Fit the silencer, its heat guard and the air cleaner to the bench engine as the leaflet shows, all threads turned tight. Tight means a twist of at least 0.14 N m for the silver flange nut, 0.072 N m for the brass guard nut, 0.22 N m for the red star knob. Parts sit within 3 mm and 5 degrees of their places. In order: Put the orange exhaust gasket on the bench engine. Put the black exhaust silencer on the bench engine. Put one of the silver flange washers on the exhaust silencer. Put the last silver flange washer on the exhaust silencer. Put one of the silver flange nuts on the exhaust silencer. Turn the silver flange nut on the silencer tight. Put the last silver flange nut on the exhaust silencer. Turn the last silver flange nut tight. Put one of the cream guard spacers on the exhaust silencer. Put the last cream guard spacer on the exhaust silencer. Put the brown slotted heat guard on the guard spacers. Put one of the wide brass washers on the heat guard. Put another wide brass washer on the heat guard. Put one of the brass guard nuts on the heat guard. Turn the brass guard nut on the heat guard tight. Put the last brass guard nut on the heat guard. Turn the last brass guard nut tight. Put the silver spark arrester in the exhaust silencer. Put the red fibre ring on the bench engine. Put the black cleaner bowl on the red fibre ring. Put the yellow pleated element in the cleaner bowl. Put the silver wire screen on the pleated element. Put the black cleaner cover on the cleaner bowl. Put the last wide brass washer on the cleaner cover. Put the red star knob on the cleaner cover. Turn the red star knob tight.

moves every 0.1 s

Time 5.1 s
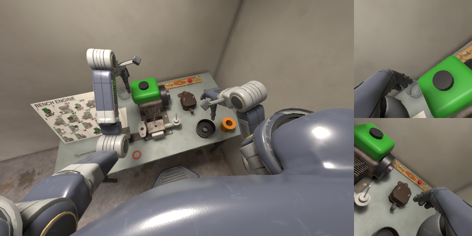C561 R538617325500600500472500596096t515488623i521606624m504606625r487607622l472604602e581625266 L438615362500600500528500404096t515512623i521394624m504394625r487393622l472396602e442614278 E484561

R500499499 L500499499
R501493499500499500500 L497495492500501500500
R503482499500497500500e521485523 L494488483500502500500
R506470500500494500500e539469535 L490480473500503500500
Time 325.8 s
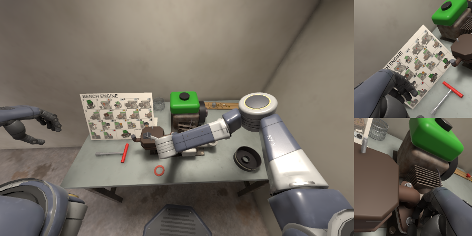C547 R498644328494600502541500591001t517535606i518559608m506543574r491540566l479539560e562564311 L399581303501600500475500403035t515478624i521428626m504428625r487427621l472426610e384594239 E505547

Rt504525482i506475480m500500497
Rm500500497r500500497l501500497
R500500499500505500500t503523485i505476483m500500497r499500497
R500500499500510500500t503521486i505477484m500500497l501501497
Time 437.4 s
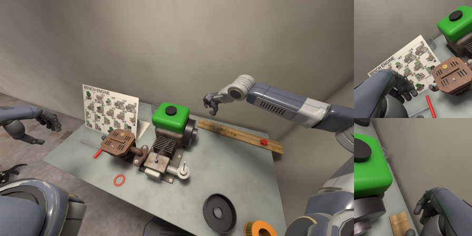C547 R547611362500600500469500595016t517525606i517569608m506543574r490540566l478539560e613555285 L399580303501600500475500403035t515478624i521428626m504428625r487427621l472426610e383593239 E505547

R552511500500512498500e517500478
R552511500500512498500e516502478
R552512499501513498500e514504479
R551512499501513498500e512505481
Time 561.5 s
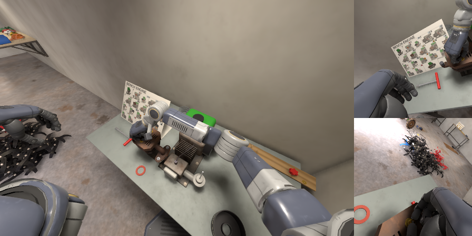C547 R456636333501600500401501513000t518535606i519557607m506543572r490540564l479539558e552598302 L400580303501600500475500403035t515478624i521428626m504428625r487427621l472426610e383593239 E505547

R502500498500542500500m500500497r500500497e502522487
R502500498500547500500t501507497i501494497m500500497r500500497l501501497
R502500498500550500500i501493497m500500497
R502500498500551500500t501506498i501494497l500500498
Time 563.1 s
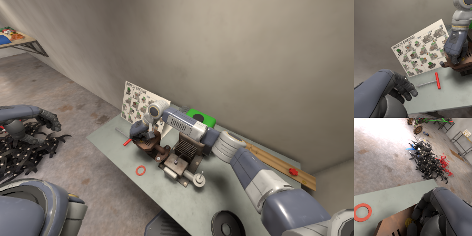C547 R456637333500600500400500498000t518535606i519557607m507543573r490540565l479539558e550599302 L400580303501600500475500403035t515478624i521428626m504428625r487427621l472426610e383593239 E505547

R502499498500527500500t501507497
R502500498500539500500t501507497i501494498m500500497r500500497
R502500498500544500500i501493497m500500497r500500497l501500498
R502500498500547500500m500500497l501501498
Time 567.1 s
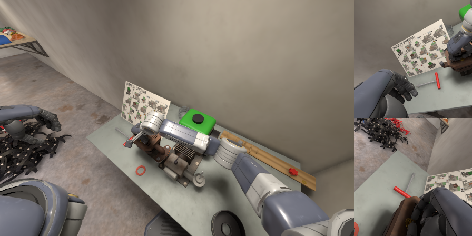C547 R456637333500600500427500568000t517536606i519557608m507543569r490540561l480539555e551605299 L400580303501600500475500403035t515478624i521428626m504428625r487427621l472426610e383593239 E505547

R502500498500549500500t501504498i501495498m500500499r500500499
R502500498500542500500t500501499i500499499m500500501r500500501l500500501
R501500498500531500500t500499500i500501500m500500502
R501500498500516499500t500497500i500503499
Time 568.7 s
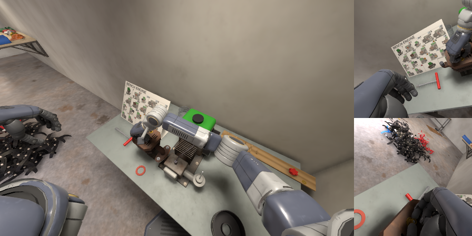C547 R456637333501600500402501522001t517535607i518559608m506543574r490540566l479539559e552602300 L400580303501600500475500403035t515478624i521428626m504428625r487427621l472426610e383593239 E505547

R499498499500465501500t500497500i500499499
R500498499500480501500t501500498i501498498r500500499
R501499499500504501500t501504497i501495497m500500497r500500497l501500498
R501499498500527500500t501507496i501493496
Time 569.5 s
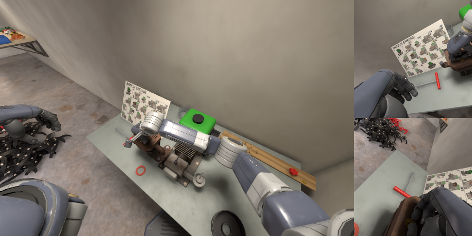C547 R456637333500600499428501569000t517536606i518557608m506543569r491540561l480539555e552603299 L400580303501600500475500403035t515478624i521428626m504428625r487427621l472426610e383593239 E505547

R502500498501547500500t501504498i501495497m500500499r500500499
R502500498501542500500t500501499i500499499m500500501r500500501l500500501
R501500498500525500500t500499500i500501500m500500502
R501500499500489499500t500497501i499503500e507498503
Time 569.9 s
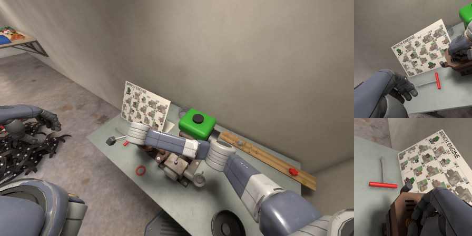C547 R457637333500600500467500594000t517536605i518557608m506543569r491540561l479539555e542605297 L400580303501600500475500403035t515478624i521428626m504428625r487427621l472426610e384593239 E505547

R501500500500459499500t501496501i500503500
R502499500500450500500
R501499499500451501500t500502500i500497500m500500505r499501504l500500504
R499499500501453501500t500505500
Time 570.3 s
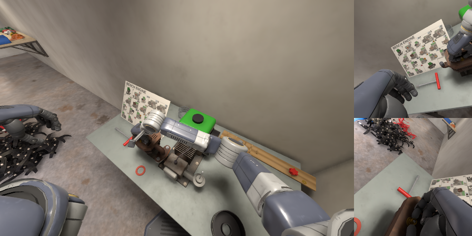C547 R456637332501600500411501546003t518533606i518559608m506543572r490540564l479539558e552604299 L400580303500600500475500403035t515478624i521428626m504428625r487427621l472426610e383593239 E505547

R499498500501453501500i500499500e501483510
R499498499500460501500t500501500i500499499
R500498500500472501500t500501498i500497498m500501499l500500499
R501499499500491500500t500504497i501494497m500500497r500500497l500500497
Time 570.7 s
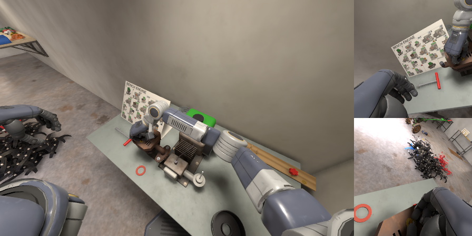C547 R456637333500600500400500499001t518535607i518558607m506543574r490541566l479539560e550598302 L400580303501600500475500403035t515478624i521428626m504428625r487427621l472426610e383593239 E505547

R501499499500516500500t500507496i501493497l501500497e508501500
R502500499500534500500t501506497m500500497r500500497e509513494
R502500498500543500500t501507497i501493497m500500497r500500497l501501497e500523487
R502500498500547500500m500500497
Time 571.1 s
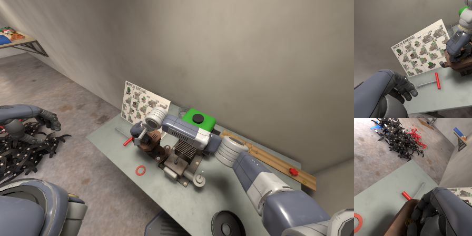C547 R456636333500600500412500548000t517535606i519556607m507543570r490540562l479540555e552603300 L400580303501600500475500403035t515478624i521428626m504428625r487427621l472426610e383593239 E505547

R502500498500550500500t501507497m500500497r500500497
R502500498500551500500t501506497i501494497l500500498
R502500498500545500500t500502499i500498499m500500501r500501500l500499500
R502500498501533500500t500499500i500501500r500500501l500500501
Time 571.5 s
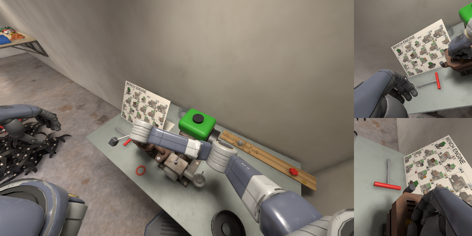C547 R457636333500600499458500591000t517535606i519556608m507543568r490540560l479540554e544606296 L400580303501600500475500403035t515478624i521428626m504428625r487427621l472426610e383593239 E505547

R501500498501500499500t500498500i500502500r500500502
R501500499500465499500t500496500i500503500e522498505
R501500500500451499500
R501499500500451500500t500499500
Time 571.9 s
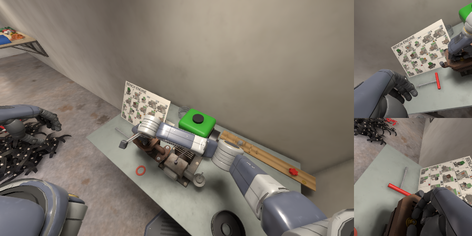C547 R457637333501600500431501572004t517532606i518560608m507543569r490540561l479540555e549606298 L400580303501600500475500403035t515478624i521428626m504428625r487427621l472426610e383593239 E505547

R500499499500452501500t500504501i500497500m500500505r500500505l500499504
R499498499500453501500
R499498499500457501500t500504500e495482511
R499499499500468501500t500500499i500499500r500500501
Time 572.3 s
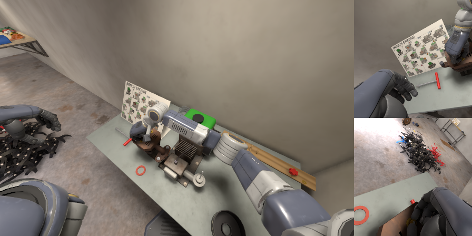C547 R456637333501600500400500506001t517535607i518557608m507543574r490540566l478539559e551601301 L400580303501600500475500403035t515478624i521428626m504428625r487427621l472426610e383593239 E505547

R501499500500484501500t501502498i501497498m500500499r500500499
R501499499500509500500t501505497i501495497m500500497r500500497l501501498
R501499499500530500500t500507496i501493496
R502499499500540500500t500506497m500500497r500500497l501501497
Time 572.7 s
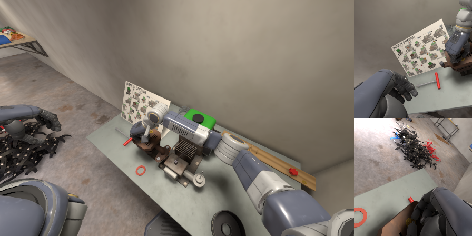C547 R456637333501600500402501519000t518535606i519556607m507543572r490540564l479540558e552601301 L400580303501600500475500403035t515478624i521428626m504428625r487427621l472426610e384593239 E505547

R502499498500544500500t500507497i501493497m500500497r500500497
R502499498500547500500t501507497m500500497r500500497l500500498
R502499498500549500500m500500497r500500497l500500498
R502500498500546500500t501504498i501496498m500500499r500500499l500500499
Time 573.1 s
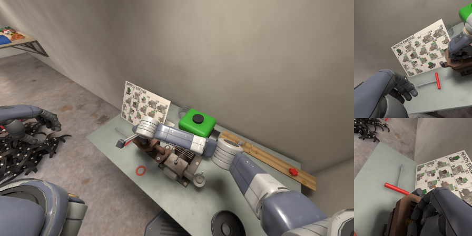C547 R457637333500600500444500583000t517536606i518557608m507543568r490540560l479540555e549605298 L400580303501600500475500403035t515478624i521428626m504428625r487427621l472426610e383593239 E505547

R502500498501539500500t500500499i500499500m500500501r500500501l500500501
R501499498500518500500t500498500i500501500m500500502
R501500499500481499500t500497501i500503500
R501500500500456499500t500496501i500503499r500500501
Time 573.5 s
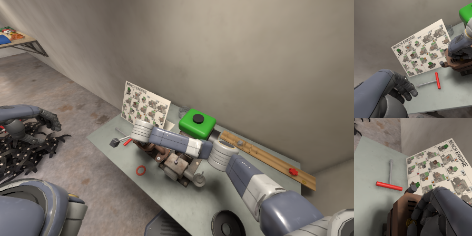C547 R457637333501600500446501584003t517534606i518559608m507543569r490540562l479540556e545605297 L400580303501600500475500403035t515478624i521428626m504428625r487427621l472426610e384593239 E505547

R501500499500450500500t500497500e526496507
R500499499500451501500t500504500i500497500m499500505r500500504l500499504
R500499499500453501500t501503499i500497499
R499498499500454501500t501500500i500499500
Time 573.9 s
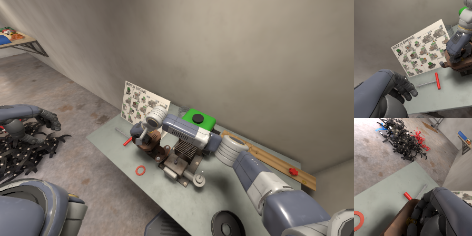C547 R456637333501600500404501527001t517535606i518558608m506543574r490540565l478539559e552602300 L400580303501600500475500403035t515478624i521428626m504428625r487427621l472426610e383593239 E505547

R499498499500462501500t500501500e493483509
R500498499500474501500t500501499i500497499l501500500
R502499500500497500500t500505497i501494497m500500497r500500497l501500497
R502499499500521500500t501507496i502492496
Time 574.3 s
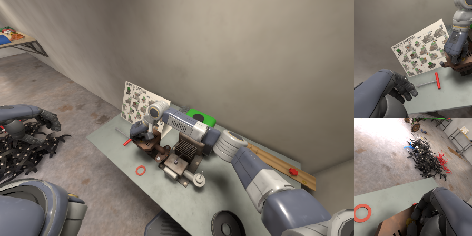C547 R456637333501600500400501500000t518535606i519557607m506543573r490540565l479539559e551598302 L400580303501600500475500403035t515478624i521428626m504428625r487427621l472426610e383593239 E505547

R502499499500536500500i501494497m500500497
R502500499500543500500i501493497m500500497r500500497l501500497e503513493
R502500498500546500500t501506498m500500497
R502500498500548500500m500500497r500500497
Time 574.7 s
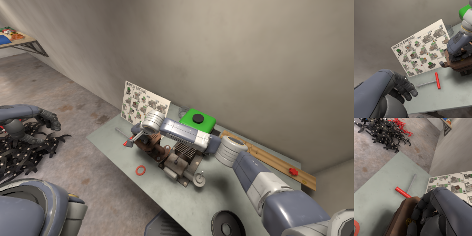C547 R456636333500600499424501565000t518536605i519557608m506543569r491540561l479539555e552603300 L400580303501600500475500403035t515478624i521428626m504428625r487427621l472426610e383593239 E505547

R502500498501548500500t500505498i501494497l500500498
R502500498501543500500t500502499i500498499m500500501r500501500l500501500
R502500498500532500500t500499500i500501500r500500501l500500501e476496497
R501500499500499499500t501498500i500502500r500500502
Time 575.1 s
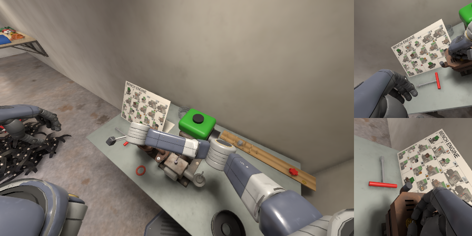C547 R457637332500600500467500594000t517535605i518558608m506543569r491540561l479539555e543604298 L400580303501600500475500403035t515478624i521428626m504428625r487427621l472426610e384593239 E505547

R500500499500465499500t501496500i500503499
R501500499500452500500t500497500i500503500
R501499500500451501500t500499500e523494507
R500499500500452501500t499504501i500496501m500500505r499500504l500500504
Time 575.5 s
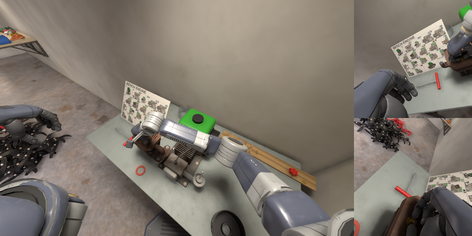C547 R456637333501600500419501559005t518532605i519561608m506543569r491540562l479539555e552603300 L400580303501600500475500403035t515478624i521428626m504428625r487427621l472426610e383593239 E505547

R499498499500453501500
R499498499500457501500i500496500e495485508
R500498499500468501500t500499500i500498499
R501499499500484501500t501502498i501496497m500501499
